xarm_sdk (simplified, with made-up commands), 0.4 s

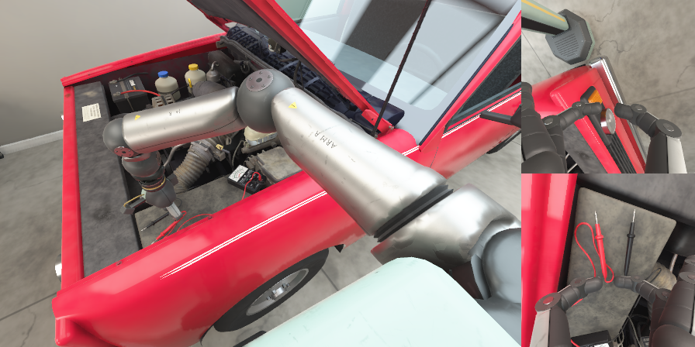R 569 69 1065, 5 3 -100, 90 44 6, 14, tips 0 -17 129, 23 103 129, 0 15 130, -23 103 129. L 368 553 1131, -6 -16 -99, 37 91 -17, 15, tips 0 17 129, 23 -102 129, 0 -16 130, -23 -102 129. Base. Head -25 48. Camera 127 -29 1643, 61 -29 -74, -42 -91 0
right.set_servo_cartesian([569.1, 68.9, 1064.7, 176.7, -0.3, 116.0])
right.set_gripper_position(94)
right.move_thumb(0.0, -16.6, 128.8)
right.move_index(23.0, 103.0, 128.9)
right.move_middle(0.0, 15.0, 130.5)
right.move_ring(-23.0, 102.6, 128.9)
left.set_servo_cartesian([368.2, 553.3, 1130.7, -170.1, 0.4, 157.9])
left.set_gripper_position(104)
left.move_thumb(0.0, 17.4, 128.8)
left.move_index(23.0, -102.4, 128.9)
left.move_middle(0.0, -15.8, 130.4)
left.move_ring(-23.0, -102.1, 129.2)
base.move(0.0, 0.0, 0.0)
head.move(-25.0, 47.9)

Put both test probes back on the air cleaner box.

right.set_servo_cartesian([570.6, 68.0, 1076.8, 176.8, -0.3, 116.0])
right.set_gripper_position(95)
right.move_thumb(0.0, -16.4, 128.8)
right.move_index(23.0, 103.0, 129.1)
right.move_middle(0.0, 15.1, 130.2)
right.move_ring(-23.0, 102.2, 129.5)
left.set_servo_cartesian([368.3, 553.4, 1130.7, -170.1, 0.4, 157.9])
left.set_gripper_position(107)
left.move_thumb(0.0, 17.1, 128.6)
left.move_index(23.0, -102.5, 128.8)
left.move_middle(0.0, -16.0, 130.5)
left.move_ring(-23.0, -102.2, 129.1)
base.move(0.0, 0.1, 0.0)
